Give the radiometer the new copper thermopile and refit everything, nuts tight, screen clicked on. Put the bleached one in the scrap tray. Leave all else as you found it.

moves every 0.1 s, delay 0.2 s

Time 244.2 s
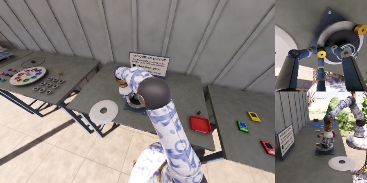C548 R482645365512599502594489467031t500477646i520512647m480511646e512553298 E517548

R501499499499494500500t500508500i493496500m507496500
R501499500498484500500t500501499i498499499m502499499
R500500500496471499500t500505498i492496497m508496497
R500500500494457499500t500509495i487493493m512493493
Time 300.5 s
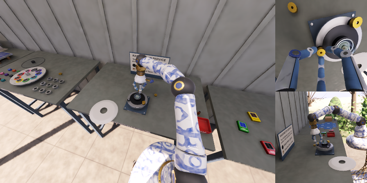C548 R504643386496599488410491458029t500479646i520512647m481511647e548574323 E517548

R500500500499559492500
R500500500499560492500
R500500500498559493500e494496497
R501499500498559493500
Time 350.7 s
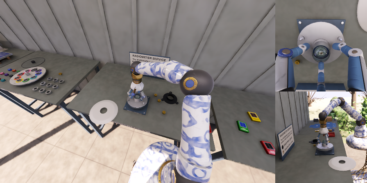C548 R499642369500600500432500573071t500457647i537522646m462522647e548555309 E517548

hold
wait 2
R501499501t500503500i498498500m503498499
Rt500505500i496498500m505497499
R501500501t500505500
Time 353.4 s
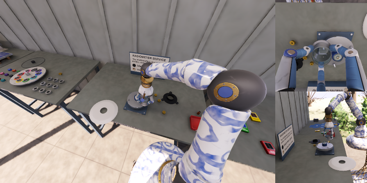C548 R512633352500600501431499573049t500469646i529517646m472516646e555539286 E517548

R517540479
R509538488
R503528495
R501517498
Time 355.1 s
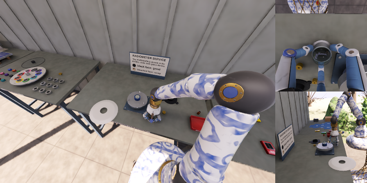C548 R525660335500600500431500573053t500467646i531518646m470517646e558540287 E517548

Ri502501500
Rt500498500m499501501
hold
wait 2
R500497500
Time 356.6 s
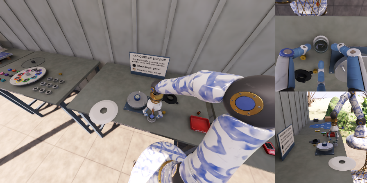C548 R525645336500600500431500573063t500461646i534519646m466520647e555535277 E517548

R471484539
R469489541
R468495541
R469499540
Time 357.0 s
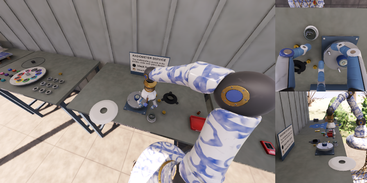C548 R516636346500600500431500573063t500461646i534519646m466520647e556539287 E517548

R473505534
R479511527
R488517516
R496521505
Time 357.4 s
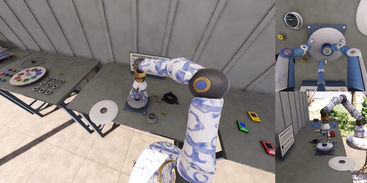C548 R502634365500600499432501573063t500461646i534519646m466520647e550550303 E517548

R500519500
R501515499501500500500
R500510500
R500506500
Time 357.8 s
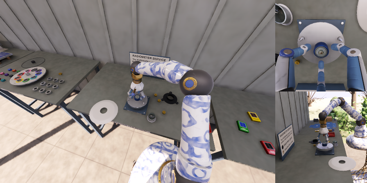C548 R499642369500600499432500573063t500461646i534519646m466520647e548555309 E517548

R500503500
hold
hold
hold
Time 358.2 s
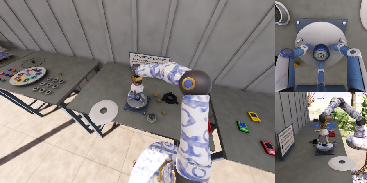C548 R499646369500600500432500573063t500461646i534519646m466520647e548556310 E517548

R501499500t500504500i496498500m504497500
R501498501
Rt500504500m504497500
R500499500t500504500i496498500m504497500
Rt500504500i496498500m504498500
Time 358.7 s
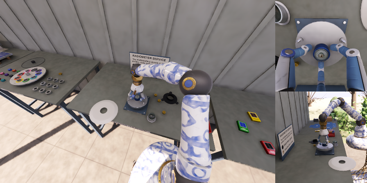C548 R499645369500600500432500573056t500464646i531518646m469518647e548555310 E517548

Rt500504500m505498500
Rt500504500i496498500m505498500
Rt500504500i497498500m504498500
Rt500504500i499500500m501500500
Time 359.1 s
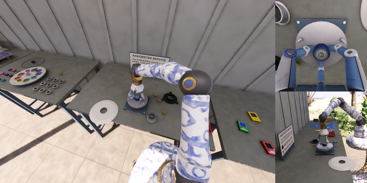C548 R499645369500600500432500573047t500469646i527516646m473515647e548555310 E517548

Rt500501500i499499500m502499499
R500497500t500503499i494497499m506496498
R500494500t500506498i490494497m511493496
R500488500t500508497i488493495m512493495
R500483500
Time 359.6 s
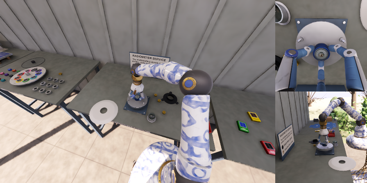C548 R499644369500600500432500573043t500471646i526515647m475514647e548555309 E517548

R500477499i489495496
R497474501m511495496e500496496
R484480504e492504504
R469489509
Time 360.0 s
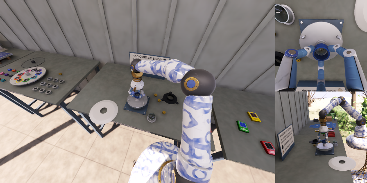C548 R499636369500600500432499573042t500471646i526514646m476514646e548553307 E517548

R457500512500500499500
R451510514
R450518514
R452525513
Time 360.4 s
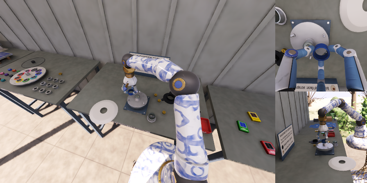C548 R485633373500600500432500573042t500471646i526514646m476514646e540558312 E517548

R458534511
R465541510
R477541507
R488537503
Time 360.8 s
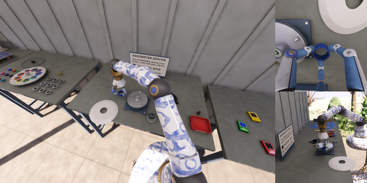C548 R466645379501600499432501573042t500471646i526514646m476514646e523573319 E517548

R496528501
R499518500
R500510500
R501506500
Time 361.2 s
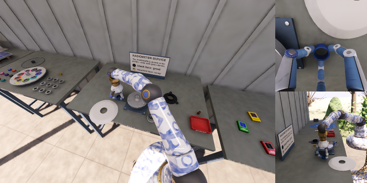C548 R461659380500600500432501573042t500471646i526514646m476514646e516583322 E517548

hold
hold
R500500500
hold
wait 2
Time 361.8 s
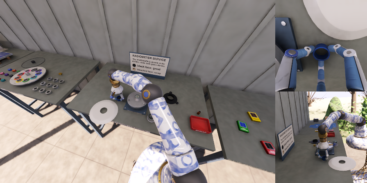C548 R461661380500600500432500573042t500471646i526515646m476514646e517583323 E517548

Rt500505499i493497498m507497498
R500501500t500501500i499499500m501499500
R500502501t500499500i501500500m499500500
Rt500498500i501501500m499501500
Rt500498500i502501500m498501500
Rt500497500i502501500m498501500
Rt500496500i504503500m495503500
Rt500496500i503502500
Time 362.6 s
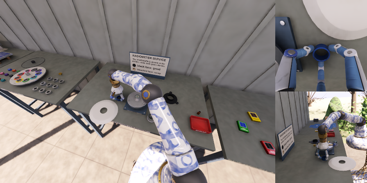C548 R461662380500600500432500573047t500469646i528516646m473515647e516584323 E517548

Rm497502500
hold
Rt500499500
hold
R501498499
R501496499
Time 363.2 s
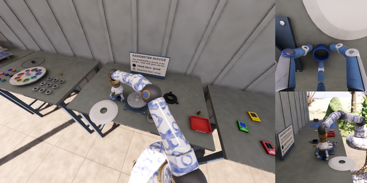C548 R461662380500600500432500573055t500464646i531518646m469518647e516584323 E517548

R500492500
R500487500
R501480499
R505472499
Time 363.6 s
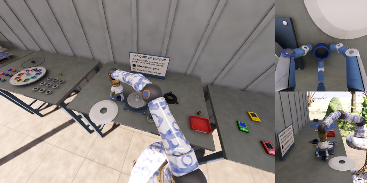C548 R461659380500600500432500573056t500464646i531518646m469518647e517583322 E517548

R512466497
R525463493
R536465490
R543471488
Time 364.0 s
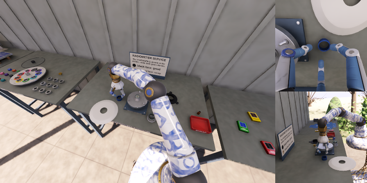C548 R465647379500600500432500573056t500464646i531518646m469518647e519577320 E517548

R547479487
R551485486e540471482
R549492485e537476482
R542502488
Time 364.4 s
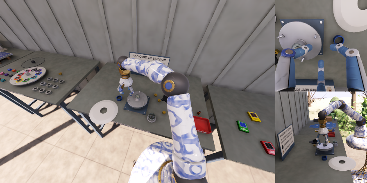C548 R481636375500600501432499573056t500464646i531518646m469518647e534561314 E517548

R531510491
R515517496
R504519499
R500518500
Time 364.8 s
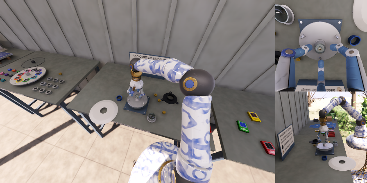C548 R499637369500600501432499573056t500464646i531518646m469518647e546553307 E517548

R500513500
R500509499
R500505500
R500502500
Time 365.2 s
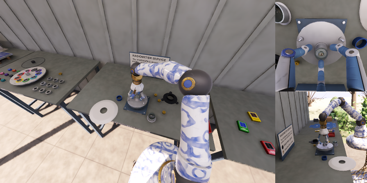C548 R499644369500600500432500573056t500464646i531518646m469518647e547554309 E517548

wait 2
Rt500501500i499500500m502499500
Rt500505500i496498500m505498500
hold
Rt500505500i496498500m504497500
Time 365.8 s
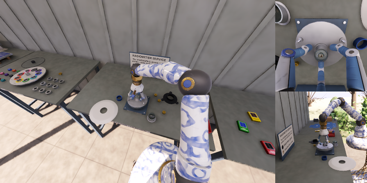C548 R499645369500600500432500573056t500464646i531518646m469518647e547555309 E517548

Rt500504500i496498500m504497500
Rt500504500i496498500m504497500
Rt500504500i496498500m505498500
Rt500504500i496498500m505498500
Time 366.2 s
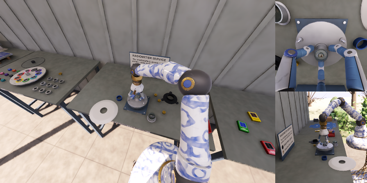C548 R499645369500600500432500573044t500470646i527515646m474515647e547555309 E517548

Rt500504500i496498500m505497500
Rt500504500i496498500m500499500
Rt500501500i498499500m503498499
Rt500504498i494496497m507496496
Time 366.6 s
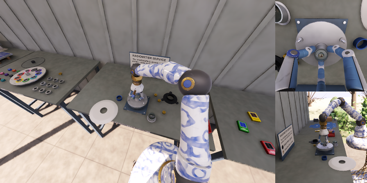C548 R499645369500600500432500573035t500475647i523513647m479512647e547555309 E517548

Rt500506497i493495496m510495495
Rm509495496
Ri493497497
Rm507496497
hold
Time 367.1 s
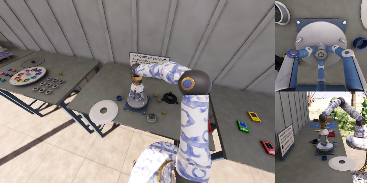C548 R499645369500600500432500573034t500475646i522512646m480512646e547555309 E517548

hold
R500499500
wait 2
R500498500
R500496500
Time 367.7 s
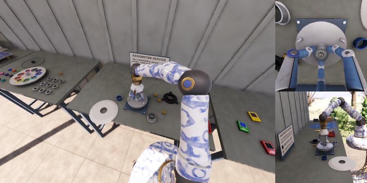C548 R499645369500600500432500573034t500475646i522513646m480512646e547555309 E517548

R500492499
R500488499
R500483500
R501480500
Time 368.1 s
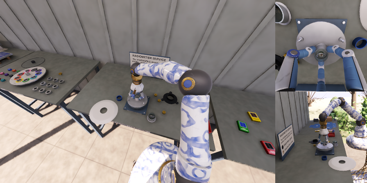C548 R499644369500600500432500573034t500475646i522513646m480512646e547554308 E517548

R511482497
R525488492
R538496489
R545504486
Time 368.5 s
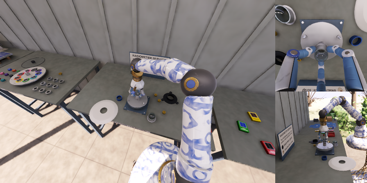C548 R500636369500600500431500573034t500475646i522513646m480512646e548551305 E517548

R546512485e524490482
R545518486t500507498i491495497m509494497
R540526488499500500500t500505498i493496497m507495497
R535533489t500506498i492496497m508495497
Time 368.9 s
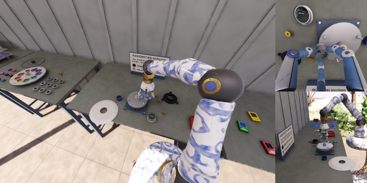C548 R519637363500600501432500573034t500475646i522513646m480512646e557545297 E517548

R525535492t500507498i491495497m509495497
R514533495t500508497i490495496m510494496
R506527497m511494495
R501518499
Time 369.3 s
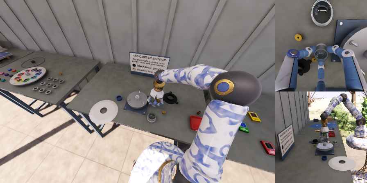C548 R533649359500600500431500573034t500475646i522513646m479512646e563546295 E517548

R500511500t500507498i492495497m509495496
R500506501t500505498i493496497m507496497
R500503500
hold
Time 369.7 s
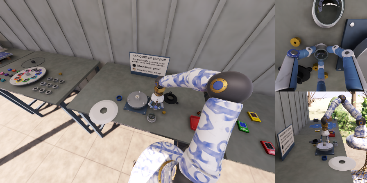C548 R535660358500600500432500573033t500475646i522513646m480512646e564549299 E517548

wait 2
Rt500503499i496498499m504497499
Rt500501500i499500500m501500500
Rt500499500i501500500m499500500
Rt500498500i501501500m499501500
Rt500498500i502501500m498501500
Rt500497500i502501500m498501500
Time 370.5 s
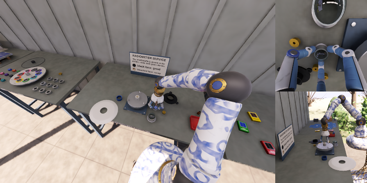C548 R535660358500600500432500573037t500474646i523513646m478513647e564549299 E517548

Rt500497500i503502500m497502500
Rt500497500m496502500
Rt500498500
Ri501501500
Rt500499500
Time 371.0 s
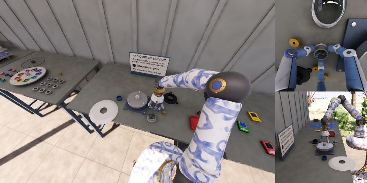C548 R535660358500600500432500573043t500470646i526515646m475514647e564549299 E517548

hold
R500499500
R500496500
R500493500
R500489500
R500484500
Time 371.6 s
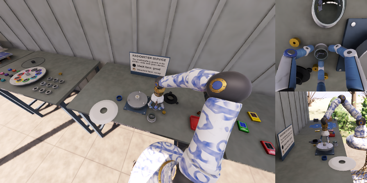C548 R535660358500600500432500573046t500469646i527516646m473515647e564549299 E517548

R500479500
R497475501
R489470504
R477469507
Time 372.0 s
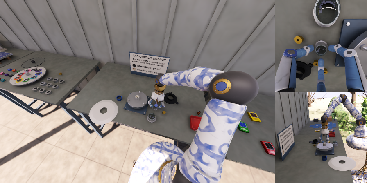C548 R535653358500600500431500573046t500469646i527516646m473515647e564546296 E517548

R462473512
R451480516e483509518
R445488517e480514524
R447496516
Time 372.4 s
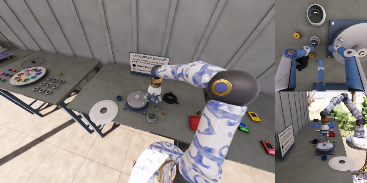C548 R525640361500600500432500573046t500469646i527516646m473515647e559545295 E517548

R455505514
R468512510
R484515505
R496515501
